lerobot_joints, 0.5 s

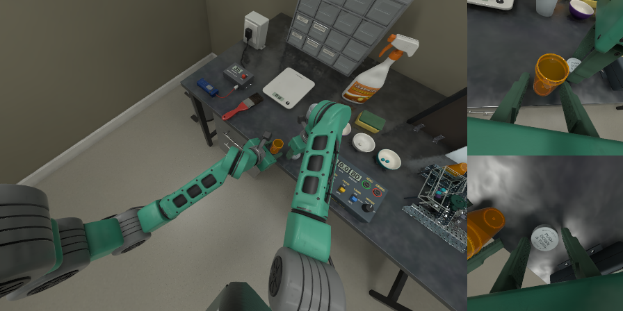R joints -24 39 38 18 141 117 -83, 588 30 9, -1 0 -100, 93 -37 0, 54. L joints -15 -24 32 100 160 63 167, 543 101 21, 80 -17 -58, -21 -98 0, 52. Torso joints 159. Base. Camera 241 39 596, 26 26 -93, 70 -71 0
{"right_j1.pos": -24.3, "right_j2.pos": 39.0, "right_j3.pos": 38.1, "right_j4.pos": 17.8, "right_j5.pos": 140.9, "right_j6.pos": 117.0, "right_j7.pos": -83.0, "right_grip.pos": 52, "left_j1.pos": -15.0, "left_j2.pos": -24.3, "left_j3.pos": 32.4, "left_j4.pos": 100.2, "left_j5.pos": 159.7, "left_j6.pos": 63.4, "left_j7.pos": 166.6, "left_grip.pos": 50, "t1.pos": 158.6, "forward.pos": 0.0, "left.pos": 0.0, "turn_left.pos": 0.0}

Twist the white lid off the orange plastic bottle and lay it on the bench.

{"right_j1.pos": -22.3, "right_j2.pos": 35.2, "right_j3.pos": 56.0, "right_j4.pos": 14.6, "right_j5.pos": 130.2, "right_j6.pos": 134.4, "right_j7.pos": -95.6, "right_grip.pos": 66, "left_j1.pos": -16.0, "left_j2.pos": -40.4, "left_j3.pos": 36.4, "left_j4.pos": 120.0, "left_j5.pos": 156.0, "left_j6.pos": 72.7, "left_j7.pos": 164.1, "left_grip.pos": 67, "t1.pos": 158.5, "forward.pos": -0.1, "left.pos": -0.2, "turn_left.pos": 0.0}
